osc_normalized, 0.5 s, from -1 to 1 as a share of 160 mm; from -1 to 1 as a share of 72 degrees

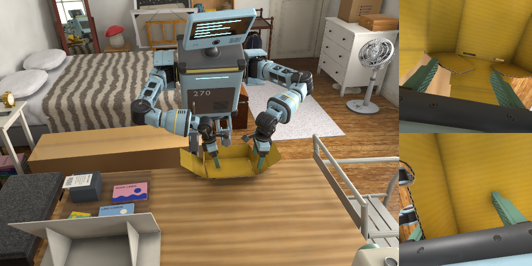R 444 -10 815, 3 25 -97, 100 3 4, 85. L 549 166 888, -9 -9 -99, -100 0 9, 89. Base. Camera 1683 -152 1767, -84 4 -54, 7 100 -3

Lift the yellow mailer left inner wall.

[0.000, 0.000, 0.000, 0.000, 0.000, 0.000, -0.54, -0.269, -0.007, -0.027, -0.005, -0.028, 0.002, -0.61, 0.000, 0.000, 0.000]
